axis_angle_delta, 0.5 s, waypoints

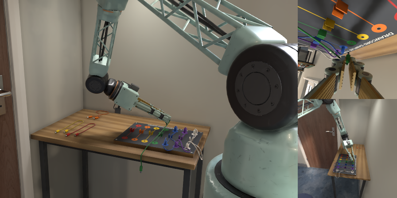R 421 -645 881, -76 -42 -49, 49 -87 -1, 9. Base. Camera 85 531 1284, 32 -91 -25, -94 -34 3

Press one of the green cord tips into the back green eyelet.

position: -0.4 -0.8 -0.6; rotation: -0.15 0.05 0.99 1.7; gripper: 0.1
base: 0.0 0.0 0.0
